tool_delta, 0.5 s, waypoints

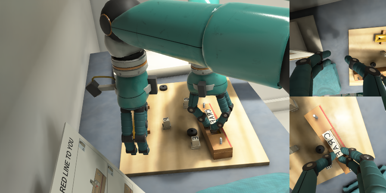R 109 462 631, 9 100 2, 91 -7 -40, 6, tips 0 -12 146, 12 15 147, -12 8 145. L -51 380 484, 0 100 -3, 13 3 99, 33, tips 0 26 146, 12 -25 147, -12 -24 146. Base. Camera 526, -6 51 86, 99 11 0

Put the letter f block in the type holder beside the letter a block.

R500500501500500500504t500497500i500502500m500502500 L500500500500500500499t500500500i500500500m500500500 B500500500
